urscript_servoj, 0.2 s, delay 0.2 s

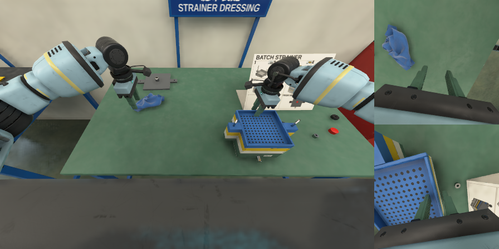R joints 101 48 -90 84 -94 85 -54, 544 -328 128, -2 0 -100, 100 -1 -2, 30. L joints 99 38 -77 87 81 -96 -42, 548 225 184, 1 0 -100, -100 -1 -1, 45. Torso joints 465. Base. Head 0 54. Camera 148 0 573, 58 0 -81, 0 -100 0
servoj([1.7610, 0.8465, -1.5635, 1.4654, -1.6424, 1.4786, -0.9436]) # right
rq_move(186) # right
servoj([1.7216, 0.6613, -1.3363, 1.5234, 1.4211, -1.6785, -0.7261]) # left
rq_move(151) # left
set_torso([0.465])
set_base([0.000, 0.000, 0.0000])
set_head([-0.0015, 0.9505])

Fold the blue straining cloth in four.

servoj([1.8121, 0.8539, -1.5385, 1.4833, -1.6152, 1.5455, -0.9362]) # right
set_base([0.000, 0.000, -0.0001])
set_head([-0.0029, 0.9500])
